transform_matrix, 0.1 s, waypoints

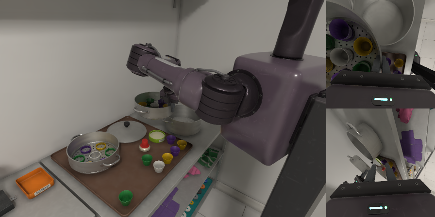R 359 -281 151, 62 58 -53, -71 12 -70, 28. L 563 -20 187, 9 -24 -97, -93 -38 1, 5. Base. Camera -195 572 676, 73 -51 -45, -55 -83 6
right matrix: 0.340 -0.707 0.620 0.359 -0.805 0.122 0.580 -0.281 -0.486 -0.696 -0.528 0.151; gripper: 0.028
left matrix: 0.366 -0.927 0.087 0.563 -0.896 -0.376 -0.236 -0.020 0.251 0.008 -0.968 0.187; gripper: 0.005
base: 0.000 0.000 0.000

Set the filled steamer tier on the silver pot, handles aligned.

right matrix: 0.340 -0.707 0.620 0.359 -0.806 0.122 0.580 -0.280 -0.485 -0.697 -0.528 0.151
left matrix: 0.074 -0.997 0.028 0.546 -0.965 -0.079 -0.250 -0.084 0.252 -0.009 -0.968 0.191; gripper: 0.000
base: 0.000 -0.001 -0.001
